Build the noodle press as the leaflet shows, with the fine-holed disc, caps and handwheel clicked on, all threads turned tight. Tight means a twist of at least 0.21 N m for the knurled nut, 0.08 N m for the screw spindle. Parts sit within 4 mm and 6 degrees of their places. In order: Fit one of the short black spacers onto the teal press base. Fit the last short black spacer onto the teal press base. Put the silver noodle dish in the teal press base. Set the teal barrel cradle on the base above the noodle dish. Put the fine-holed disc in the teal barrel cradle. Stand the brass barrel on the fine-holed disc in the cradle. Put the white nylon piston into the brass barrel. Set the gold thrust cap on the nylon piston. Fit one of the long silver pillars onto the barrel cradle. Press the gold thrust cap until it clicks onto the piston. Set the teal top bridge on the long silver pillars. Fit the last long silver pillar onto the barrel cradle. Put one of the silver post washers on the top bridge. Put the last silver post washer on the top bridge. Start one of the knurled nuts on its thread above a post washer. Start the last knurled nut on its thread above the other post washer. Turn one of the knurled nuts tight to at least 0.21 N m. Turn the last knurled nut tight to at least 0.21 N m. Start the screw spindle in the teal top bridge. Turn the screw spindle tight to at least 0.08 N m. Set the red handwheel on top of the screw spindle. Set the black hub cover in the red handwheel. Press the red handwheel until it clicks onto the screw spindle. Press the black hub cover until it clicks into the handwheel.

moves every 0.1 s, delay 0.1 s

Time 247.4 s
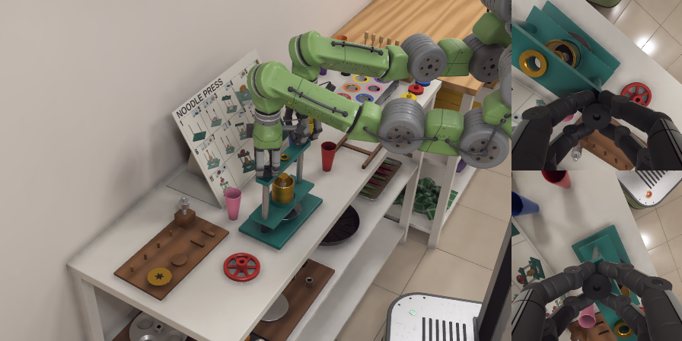C539 R531754600500600500543500410002t519491645i518510645m482510646r482490646e606705617 L508755565500600500496500400003t519509645i518490646m482491645r482509645e581708546

R501498500500559500500e498493500 L502498500500559501500
R501498500500559500500 L502498500500559501500
R501498500500559501500e497502500 L502498500500558501500
R501498500500559501500 L502498500500559500500
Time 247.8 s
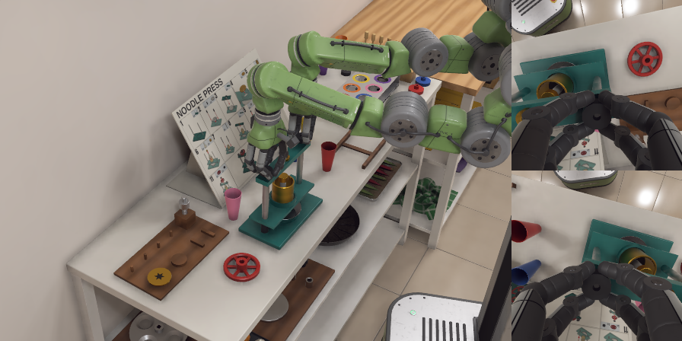C539 R531754600500600500461500408002t519491645i518509645m482509646r482490646e606701617 L508755565500600500423500436003t519509646i518490646m482491645r482510645e582703546

R501498500499558500500e498501500 L501498500500559500500e498493500
R501498500499559500500e498498500 L501498500500559500500e498498500
R502498500500559500500e497502500 L502498500500559501500
R502498500500559500500 L501498500500559501500e498501500
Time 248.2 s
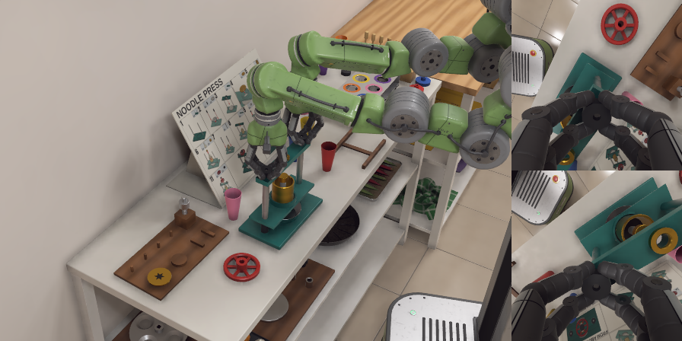C539 R531754600500600500405500469002t519491645i518509645m482509646r482490646e606701617 L508755565500600500401500516003t519509646i518490646m482491645r482510645e582701546

R502498500500559501500e497501500 L501498500500559500500
R501498500500559501500e498501500 L501498500500559500500e497500500
R501498500500558500500e498499500 L501498500500558500500e498500500
R501498500499559500500e498499500 L501498500500559501500e498500500
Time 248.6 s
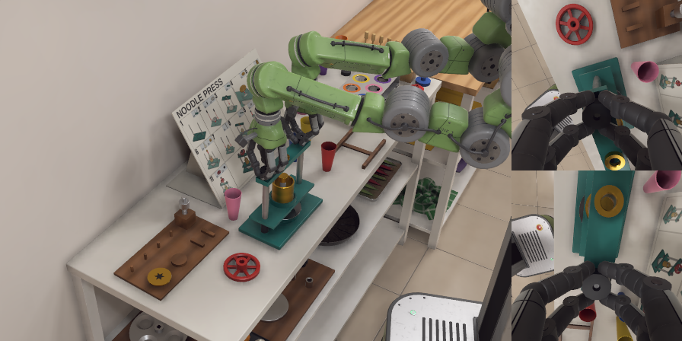C539 R531754600500600500414500550002t519491645i518509645m482509646r482490646e606702617 L508755565500600500447500585003t519509645i518490646m482491645r482509645e582701546

R501499500500559500500e498499500 L501498500500559500500e498499500
R502498500500559501500e498501500 L501498500500559500500
R501498500500559500500 L501498500500559500500i501515493m501512494r501487494e497499500
R501499500500555500500e497499500 L501498500501555500500i501515493m501512494r501487494
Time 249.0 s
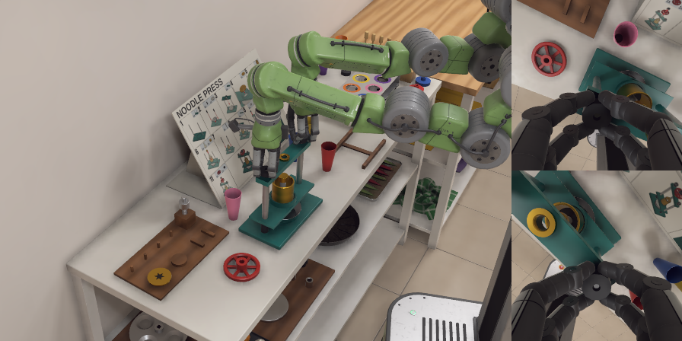C539 R531754600500600500481500598002t519491645i518509645m482509646r482490646e606702617 L508755565500600500528500596003t519509646i518490646m482491645r482510645e583700546

R501498500500536501500 L501498500500535500500i501515493m501512495r501487494
L501498500500514500500i501516493m501512495r501487494
Lt498493497i501513494m501510496r501489495
R501498500500500500500 Lt498494497i502511495m502508496r502491496
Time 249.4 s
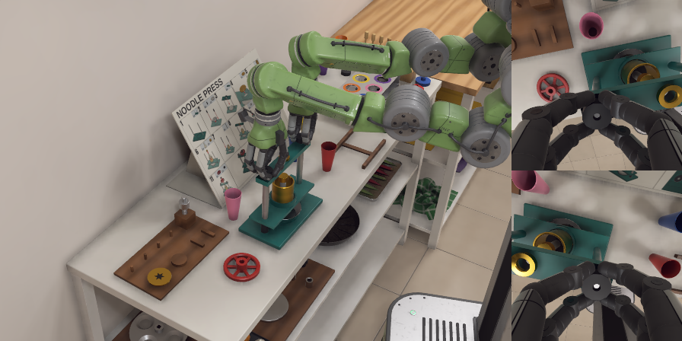C539 R531755600500600500533500594002t519491645i518509645m482509646r482490646e607702617 L508755565500600500572500569003t519509646i518490646m482491645r482510645e583700546

Lt498495498i502511496m502507497r502492497
Li502510496m502508497r502492497
Ri500488494m500486493 Lt499495498i501508497m501506498r501494498
Rt500504498i500493497m500491496r500508496 Lt500498499i500503499m500502499r500498499
R501498500500499500500t500496500i500502499m500501499r500499499 Lt500500499i500499500m500499500r500500499
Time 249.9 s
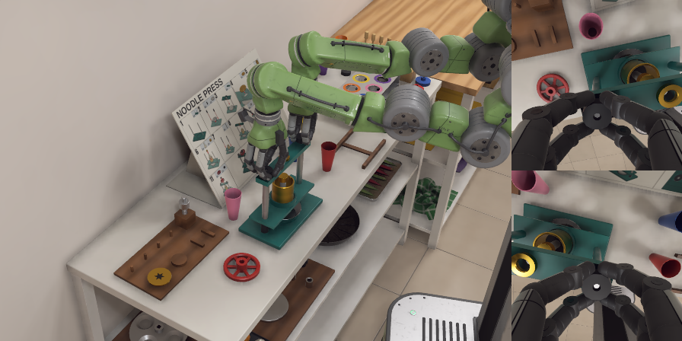C539 R531755600500600500533500594002t519491645i518509645m482510646r482490646e606701617 L508755565500600500572500569005t519510646i518490646m482490646r482511646e582700546

Rt499491501i500509501m500508501r500492501 Lt500501500r500501500
R501499500500500500500t499490501i500509501m500509501r500491501 Lt500502500i500498500m500498500r500501500
Rt499492501i500509501m500509501r500491501 Lt500502500i500498500m500497500r500502500
Rt500497500i500504500m500506500r500496500 L502499501t499506500i500494500m500493500r500506500
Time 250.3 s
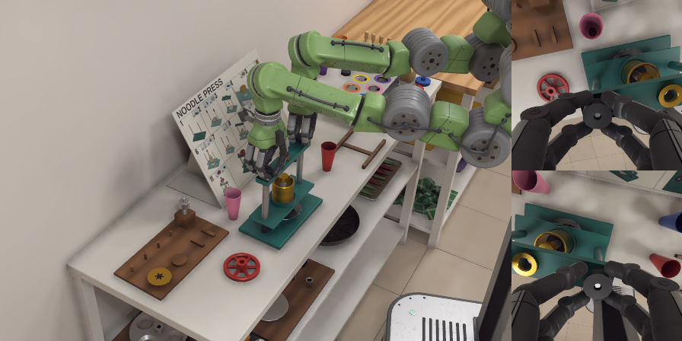C539 R531754600500600500533500595019t518482646i518517646m482517647r482483647e606701617 L508754564500600500572500569009t519512646i518488646m482489646r482512646e582700546

Rt500501500i500501500m500501500r500499500 Lt499507500i500493500m500492500r500508500
Rt500501500 Lt499506500i500494500r500508500
Rm500498500 Lt500502500i500497500m500497500r500503500
hold
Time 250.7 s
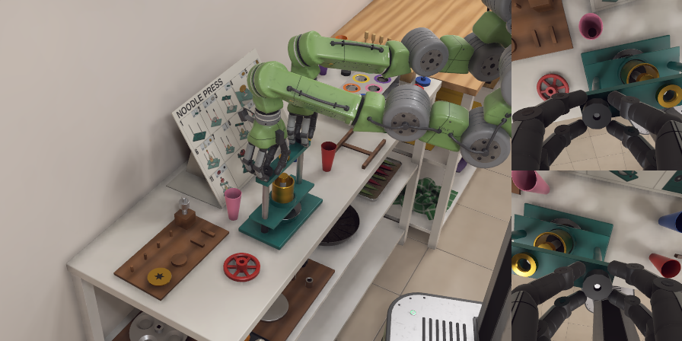C539 R531754600500600500533500595023t518481646i518520646m482520647r482480647e606701617 L508754565500600500572500569022t518519646i518481646m482481646r482520646e583700546

R502499500500487500500 L502499500500488500500r500499500
R502499500500465500500 L501499500500465500500
R501499500500448500500 L501499500500448500500
R501499501500442500500 L501499500500442500500
